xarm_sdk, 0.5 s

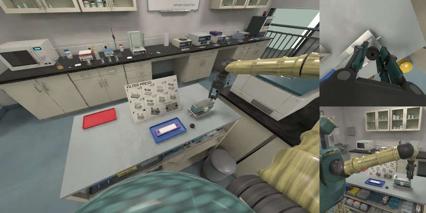R 685 -601 153, 1 0 -100, -71 -71 0, 33. Base. Head -14 44. Camera 130 -23 687, 70 -17 -70, -24 -97 0
arm.set_servo_cartesian([684.6, -600.7, 152.7, -179.9, -0.4, -44.9])
arm.set_gripper_position(250)
base.move(0.0, 0.0, 0.0)
head.move(-13.8, 44.0)

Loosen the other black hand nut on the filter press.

arm.set_servo_cartesian([684.4, -599.7, 152.8, -180.2, 0.2, -65.2])
arm.set_gripper_position(350)
